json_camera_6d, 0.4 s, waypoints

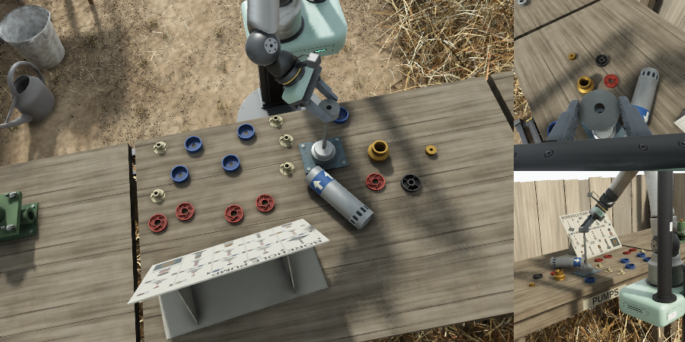R 173 -154 1050, 71 52 47, -35 85 -40, 51. Base. Camera 1124, -8 -45 -89
{"arm": {"position": [0.173, -0.154, 1.050], "rotation": [0.605, -0.117, -0.787, -0.351, 0.849, -0.396], "gripper": 0.051}, "base": [0.000, 0.000, 0.000]}

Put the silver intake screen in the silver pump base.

{"arm": {"position": [0.182, -0.106, 1.145], "rotation": [0.605, -0.117, -0.788, -0.351, 0.849, -0.395], "gripper": 0.034}, "base": [0.000, 0.000, 0.000]}
